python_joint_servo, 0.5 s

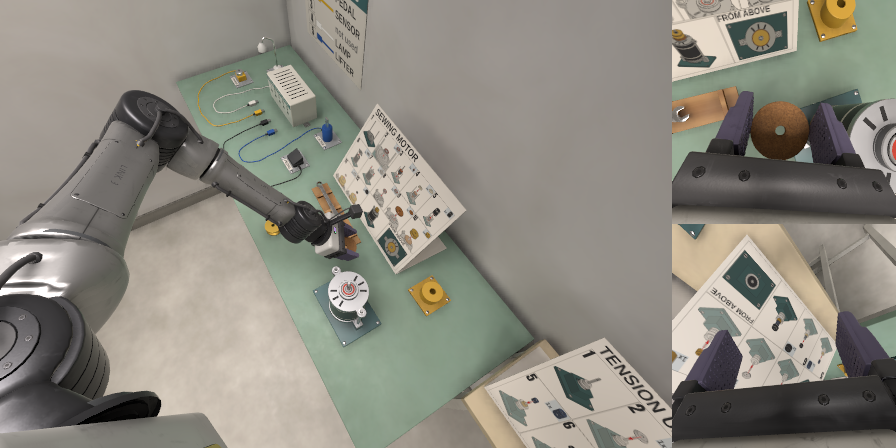R joints -22 46 25 118 52 -94 138, 326 -512 1108, 18 1 -98, -71 69 -13, 94. L joints 69 56 -121 101 0 -14 -105, 475 267 997, 50 -44 -74, -67 -74 -1, 56. Torso joints 600. Base. Head 45 61. Camera 206 46 1731, 34 34 -88, 71 -71 0
right.servo_j([-0.380, 0.805, 0.436, 2.053, 0.903, -1.641, 2.405])
right.gripper.move(0.094)
left.servo_j([1.198, 0.971, -2.107, 1.768, 0.000, -0.249, -1.841])
left.gripper.move(0.056)
torso.move(0.600)
base.move(0.000, 0.000, 0.000)
head.move(0.787, 1.066)

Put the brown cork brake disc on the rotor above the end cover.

right.servo_j([-0.380, 0.806, 0.436, 2.053, 0.902, -1.642, 2.406])
left.servo_j([1.218, 1.144, -2.091, 2.205, 0.025, -0.616, -1.844])
left.gripper.move(0.046)
